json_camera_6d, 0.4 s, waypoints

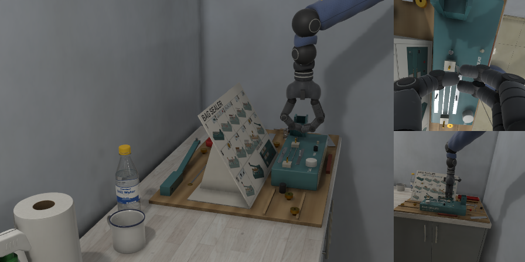R 356 -1 1616, 5 94 33, 96 4 -26, 0, tips 0 -11 158, 15 10 160, -15 7 159. Base. Camera 657, -3 -95 -32
{"arm": {"position": [0.356, -0.001, 1.616], "rotation": [0.258, -0.332, 0.907, 0.964, 0.036, -0.262], "gripper": 0.000, "thumb": [0.000, -0.011, 0.158], "index": [0.015, 0.010, 0.160], "middle": [-0.015, 0.007, 0.159]}, "base": [0.000, 0.000, 0.000]}

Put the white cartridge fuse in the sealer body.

{"arm": {"position": [0.391, 0.034, 1.574], "rotation": [0.206, -0.324, 0.923, 0.978, 0.033, -0.206], "gripper": 0.000, "thumb": [0.000, -0.010, 0.158], "index": [0.015, 0.008, 0.159], "middle": [-0.015, 0.007, 0.159]}, "base": [0.000, 0.000, 0.000]}
